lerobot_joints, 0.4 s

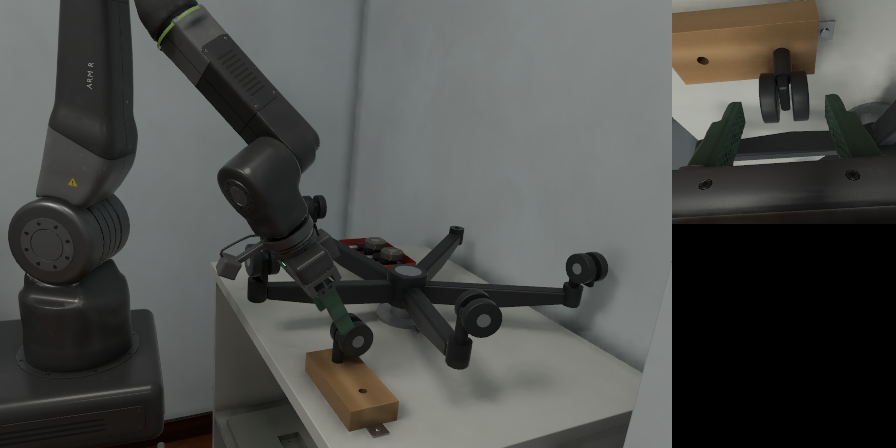R joints 27 17 117 40 25 -65, 394 -156 109, 51 5 -86, -8 100 0, 64. Torso joints 410. Base. Camera 129 -817 451, 35 89 -29, 94 -35 7
{"j1.pos": 26.6, "j2.pos": 16.6, "j3.pos": 117.2, "j4.pos": 40.3, "j5.pos": 24.6, "j6.pos": -65.2, "grip.pos": 58, "t1.pos": 410.3, "forward.pos": 0.0, "left.pos": 0.0, "turn_left.pos": 0.0}

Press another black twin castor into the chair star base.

{"j1.pos": 27.3, "j2.pos": 17.3, "j3.pos": 117.2, "j4.pos": 41.9, "j5.pos": 24.3, "j6.pos": -67.6, "grip.pos": 58, "t1.pos": 410.3, "forward.pos": 0.0, "left.pos": 0.0, "turn_left.pos": 0.0}
